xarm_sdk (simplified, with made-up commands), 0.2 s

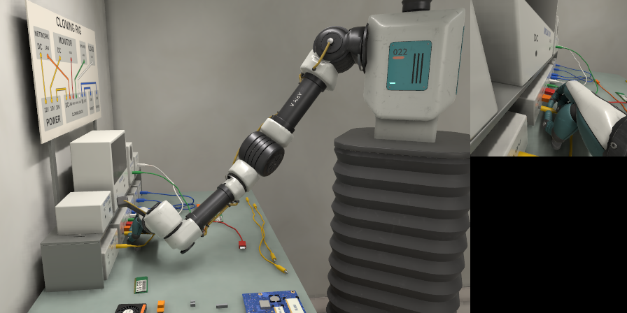R 283 -683 22, 5 -64 -77, -83 -45 32, 0, tips 17 36 106, 19 55 109, 7 45 63, -10 43 56, -22 42 51. Base. Camera 1030 65 470, -86 -46 -21, -47 88 0
arm.set_servo_cartesian([282.9, -683.3, 21.5, 157.7, -33.7, -48.6])
arm.set_gripper_position(0)
arm.move_thumb(16.8, 36.0, 106.2)
arm.move_index(18.6, 55.1, 108.6)
arm.move_middle(6.7, 44.8, 63.1)
arm.move_ring(-9.7, 42.7, 55.9)
arm.move_little(-21.9, 41.8, 50.9)
base.move(0.0, 0.0, 0.0)

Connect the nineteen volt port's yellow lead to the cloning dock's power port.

arm.set_servo_cartesian([286.3, -688.3, 24.7, 157.8, -34.1, -49.7])
arm.set_gripper_position(1)
arm.move_thumb(21.0, 60.9, 89.2)
arm.move_index(24.6, 31.1, 89.6)
arm.move_middle(6.7, 44.6, 63.1)
arm.move_ring(-9.8, 42.9, 55.8)
arm.move_little(-21.6, 41.8, 50.9)
base.move(-0.1, 0.0, 0.0)
